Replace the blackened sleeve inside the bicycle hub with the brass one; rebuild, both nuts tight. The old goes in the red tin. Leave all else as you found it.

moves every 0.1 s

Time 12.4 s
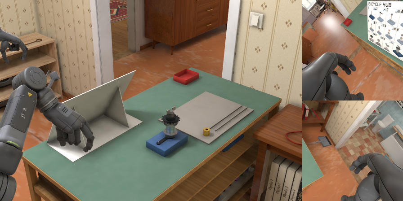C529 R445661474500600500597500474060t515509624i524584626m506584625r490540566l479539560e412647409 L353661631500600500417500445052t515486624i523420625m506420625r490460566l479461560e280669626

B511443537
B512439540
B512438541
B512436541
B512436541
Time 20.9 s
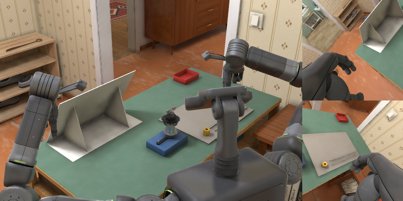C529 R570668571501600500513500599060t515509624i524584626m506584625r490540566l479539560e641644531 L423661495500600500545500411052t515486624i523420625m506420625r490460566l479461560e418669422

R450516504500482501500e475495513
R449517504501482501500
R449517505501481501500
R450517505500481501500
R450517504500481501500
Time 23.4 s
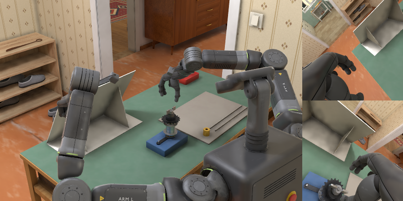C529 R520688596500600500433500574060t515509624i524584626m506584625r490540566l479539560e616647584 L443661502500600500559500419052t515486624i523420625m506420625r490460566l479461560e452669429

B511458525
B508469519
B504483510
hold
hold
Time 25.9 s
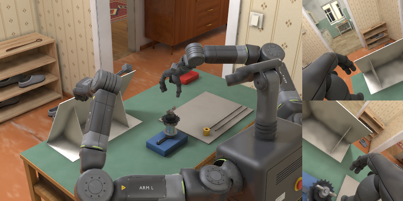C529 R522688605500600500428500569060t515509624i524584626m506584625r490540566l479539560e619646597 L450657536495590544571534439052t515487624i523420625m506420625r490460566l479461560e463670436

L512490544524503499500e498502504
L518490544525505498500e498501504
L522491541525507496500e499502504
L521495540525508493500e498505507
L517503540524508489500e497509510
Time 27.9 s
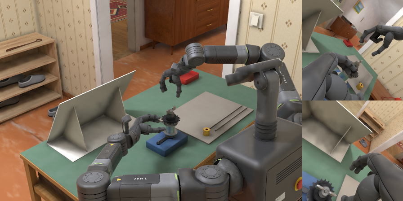C529 R522688605500600500428500569060t515509624i524584626m506584625r490540566l479539560e619646597 L509705566595515529529502404052t515487624i523420625m506420625r490460566l479461560e460687452

L507508494496504499500e500501502
hold
hold
hold
L497505512e500499514
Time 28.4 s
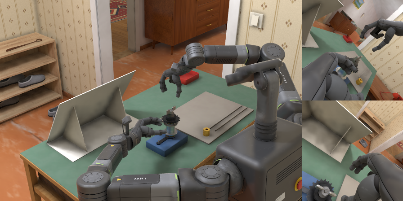C529 R522688605500600500428500569060t515509624i524584626m506584625r490540566l479539560e619646597 L510706565595515526526500404052t515487624i523420625m506420625r490460566l479461560e460687453

L493511524e501499527
L492514529e503501534
L492513529
L493514528
L492514528
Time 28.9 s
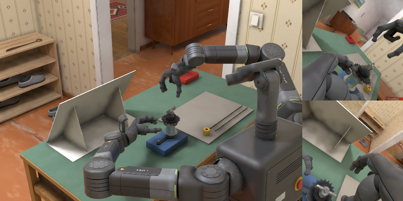C529 R522688605500600500428500569060t515509624i524584626m506584625r490540566l479539560e619646597 L506714581596515525526500403052t515487624i523420625m506420625r490460566l479461560e462689468

L492514528
L492512527
L496507516
L499501505
hold
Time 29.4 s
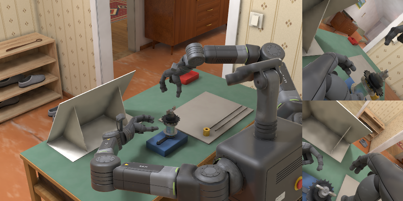C529 R522688605500600500428500569060t515509624i524584626m506584625r490540566l479539560e619646597 L503719590595515526526500403052t515487624i523420625m506420625r490460566l479461560e465692479

hold
L501499499
hold
R501504499 L504502501
R501512497500499500500 L511506503
R501519495 L516510504
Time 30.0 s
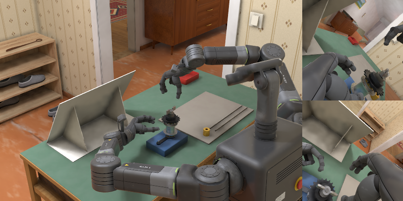C529 R522690605500600500427500569060t515509624i524584626m506584625r490540566l479539560e619647598 L505720590595515526526500404052t515487624i523420625m506420625r490460566l479461560e466694480

R502521496500499500500 L517510504
R502520496 L517508504
R501516497 L517505504
R501514498 L517502504
R501513499 L516501504
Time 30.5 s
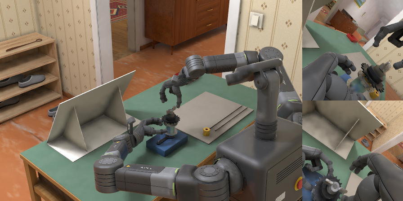C529 R522700603500600500427500568060t515509624i524584626m506584625r490540566l479539560e619652600 L513724593595515526526500404052t515487624i523420625m506420625r490460566l479461560e468697483

R500510499 L516501503
L516502503
L513501502
hold
hold
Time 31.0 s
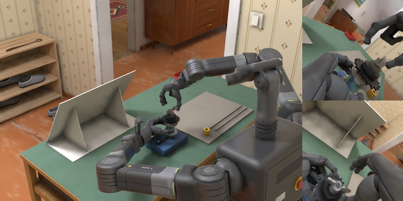C529 R522703603500600500427500568060t515509624i524584626m506584625r490540566l479539560e619653600 L520725595595515526526500404052t515487624i523420625m506420625r490460566l479461560e469699485

hold
Lt500494500i500505500m500504500
R501499499 L501499500
Li500505500m500504500
Lt500496500i500505500m500504500
Lt500497500i500505500m500504500
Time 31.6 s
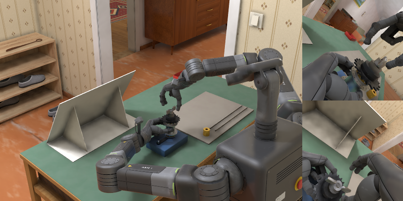C529 R522703603500600500427500568060t515509624i524584626m506584625r490540566l479539560e619653600 L520725595595515526526500404041t515481624i523425625m506425625r490460566l479461560e469699485

Lt500497500i501500500m500504500
Lt500501500i500501500m500499500
Lt501487498i499507499m500505499r500500499l500500499
Lt502472492i498515496m500512496r500500497l501500497
Lt503463486i498520494m500518493
Lr500500497
Lt504464486i498521494m499519494r500500497l501500497
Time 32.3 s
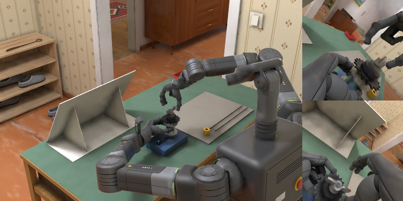C529 R522703603500600500427500568060t515509624i524584626m506584625r490540566l479539560e619653600 L520725595595515526526500404034t515476624i524428625m506428624r490460563l479461557e469699485

hold
Lr500500497
Lm500518494r500500497l500500498
R499499500
R498498501
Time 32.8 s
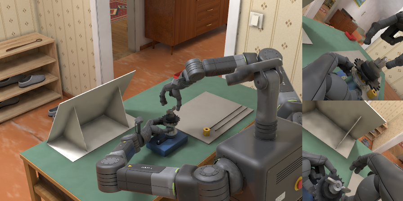C529 R522703604500600500427500568060t515509624i524584626m506584625r490540566l479539560e619653600 L520725595595515526526500404034t515477624i524428625m506428625r490460559l479461553e469699485

R496498502 Lr500499498l500499499
R496499503
R496499503
R497499503 Lr499499499l500499499
R496499503e497499499
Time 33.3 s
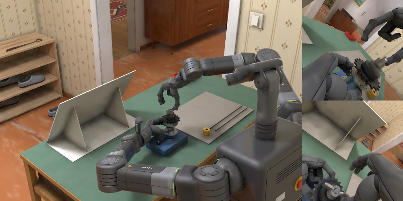C529 R520703605500600500427500568063t515506624i524584626m506584625r490540566l479539560e617653600 L520725595595515526526500404034t515477624i524428625m506428625r490459557l479460552e469699485

R495499503e496497498
R495499503t501506500 Lr500498499l500499499
R494499504t501509501
R494499504t501512501
R493499504t502515501
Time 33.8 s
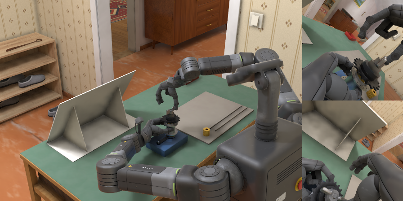C529 R518703606500600500427501568071t514499624i524584626m506584625r490540566l479539560e615653599 L520725595595515526526500404034t515477624i524428625m506428625r490457556l478458551e469699485

R492499503t502519500
R491499503t503523500
R491499503t504525500
R492499501t505524499
Rt503513499
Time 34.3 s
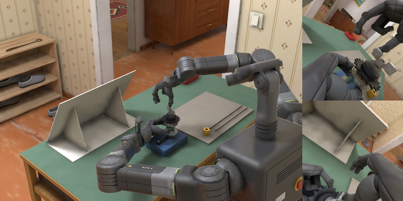C529 R514704608500600500427500568051t515518624i524584626m506584625r490540566l479539560e611653599 L520726595595515526526500403034t516477624i524428625m506428625r490457556l478458551e469699485

Rt503505499
Rt502500500
Rt501496501
R498498498t501493501
R491498493500499500500t501491501
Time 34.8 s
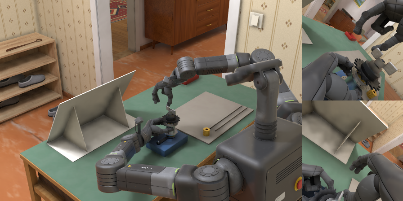C529 R514703608500600500427500568049t516520624i524584626m506584625r490540566l479539560e611653599 L520725595595515526526500404034t516477624i524428625m506428625r490457556l478458551e469699485

R486499487t501491501
R487499481500498500500t501491501
R494499478t501492500
R503499478500498501500t502494500
R510498481t502495500
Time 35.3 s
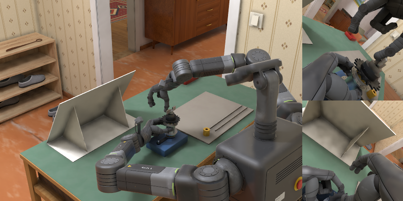C529 R509703599500600500425500566058t515511625i524584626m506584625r490540566l479539560e607652597 L520725595595515526526500404034t516477624i524428625m506428625r490457556l478458551e469699485

R516499487500499500500t502495500e512495501
R520499493500498499500t500495500
R521499502500498500500
R518499510500498500500
R512499516t498498499
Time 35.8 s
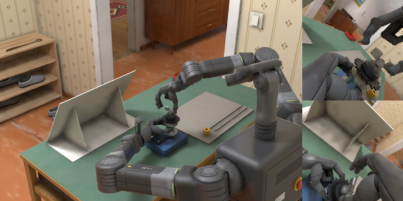C529 R518703598500600500423500563062t518507625i524584626m506584625r490540566l479539560e616652599 L520725595595515526526500404034t516477624i524428625m506428625r490457556l478458551e469699485

R505499519500498500500t497499499
R497499519t496500499
R490498517500498500500t495502500
R483498510t495504500
R480499502500498500500t497506500
